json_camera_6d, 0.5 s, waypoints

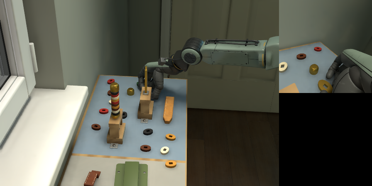R 22 4 1489, -35 87 35, -46 -48 74, 18, tips 22 30 129, 23 82 130, 8 52 89, -13 48 80. Camera 813, 0 -84 -54
{"arm": {"position": [0.022, 0.004, 1.489], "rotation": [-0.815, -0.096, -0.571, -0.464, -0.480, 0.744], "gripper": 0.018, "thumb": [0.022, 0.030, 0.129], "index": [0.023, 0.082, 0.130], "middle": [0.008, 0.052, 0.089], "ring": [-0.013, 0.048, 0.080]}}

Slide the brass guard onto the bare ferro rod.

{"arm": {"position": [0.022, 0.004, 1.489], "rotation": [-0.815, -0.097, -0.571, -0.464, -0.480, 0.744], "gripper": 0.009, "thumb": [0.022, 0.035, 0.129], "index": [0.024, 0.073, 0.130], "middle": [0.008, 0.052, 0.089], "ring": [-0.013, 0.048, 0.080]}}
